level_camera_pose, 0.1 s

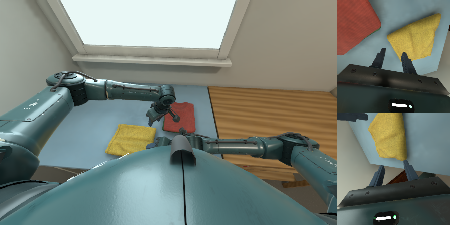R -67 499 179, -70 69 19, 67 73 -14, 52. L -76 494 328, -33 94 5, -69 -20 -69, 44. Base. Head 5 52. Camera 616, 0 79 62, 100 0 0
R483625295430569519567573486052 L481624332467594505431480431044 B500500500 E500500

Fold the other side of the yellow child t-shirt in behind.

R483626295430568519567573486052 L482625332463593506423473442044
